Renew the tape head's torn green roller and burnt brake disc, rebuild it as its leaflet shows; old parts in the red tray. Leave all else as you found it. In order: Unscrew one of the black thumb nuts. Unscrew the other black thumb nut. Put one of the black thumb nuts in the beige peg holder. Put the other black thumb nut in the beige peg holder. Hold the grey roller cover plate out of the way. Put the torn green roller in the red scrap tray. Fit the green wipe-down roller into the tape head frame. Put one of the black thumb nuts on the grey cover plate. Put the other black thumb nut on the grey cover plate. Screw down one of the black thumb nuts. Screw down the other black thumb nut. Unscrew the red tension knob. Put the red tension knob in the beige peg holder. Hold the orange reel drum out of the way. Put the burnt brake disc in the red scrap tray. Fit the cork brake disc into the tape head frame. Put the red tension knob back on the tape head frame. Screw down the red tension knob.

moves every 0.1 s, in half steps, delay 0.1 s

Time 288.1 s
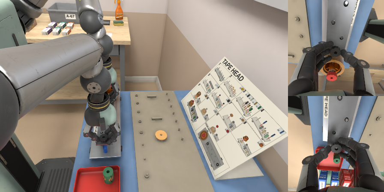C539 R477620340500600500594500534025t500479645i523514645m500522647r477515645e466524271 L471619394499600500402499481025t500520645i523485646m500478647r477483646e442497444

R500500500500488500500t500499500m500501500 L499500502500488500500t500501500m500499500
R499500502500450500500i500502501 L499500502500448500500t500501500i500498500r500498501
R499498502500410500500t500499500m500501500r500502500e498490506 L499500502500406500500t500502500m500499500r500498501
R499498502500390500500t500499500i500502500m500501500r500502500 L500500500500386500500i500498500m500499500r500497500
R499498502498384499500t500497500i500504500m500503500r500504500e498488506 L499498502500382500500t500503500i500496500m500497500r500496500e511518514
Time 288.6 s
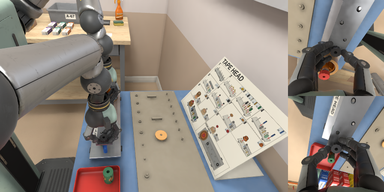C539 R477620340499600500576500565028t500477645i523516646m500523647r477516645e466523272 L471620395500600500416500446028t500522645i523484646m500476647r477482646e443499446

R497498500500384500500t500496500i500505500m500504500r500504500 L497498500500382500500t500505500i500495501m500496500r500495500
R497498500500386500500m500503500e496486505 L497498500499384502500t500505499i500496500m500497500
R497498500500386500500t500498500i500505501m500501500r500503501 L499500502499382502500i500497500m500500499
R497498503500388500500i500504501m500499500r500503501 L499500502500382500500t500501499i500497500e511520512
R497498500500386500500m500499499r500504501 L497498500502382501500t500499500i500497501m500502500r500499500
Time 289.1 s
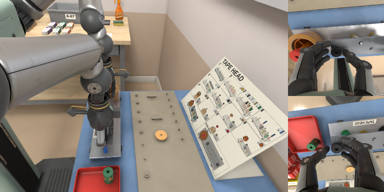C539 R478620340500600500480500598035t500474645i523521646m500527647r477521645e465520272 L471620395500600500509500400037t500528645i523479646m500473647r477477646e446505451

R497498500498384499500i500502500e499490507 L496498499500382503500m500501500
R497500500498386499500m500499499 L497500500499382502500i500498500
R499498502500386500500i500501500e497488507 L499498502500382500500i500499500e508520512
R499498502500384500500 L499498502500382500500
R497498500500386500500 L497498500499382502500e508520509
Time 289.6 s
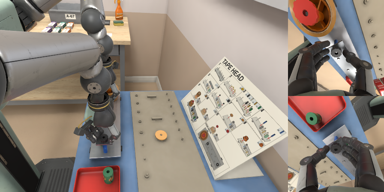C539 R478620340500600500404500529034t500474645i523524646m500525646r477524646e464517274 L471620395500600500593500464034t500527645i523476646m500475647r477476646e448510455

R497498500500386500500 L497500500500382503500
R499498502500386500500e497486507 L499500502500384503500e508518506
R499500502500384500500 L497498500499382502500
R497498500500386497500 L497498500500382500500
R497498500501386498500e497488507 L497498500500382500500e509520505
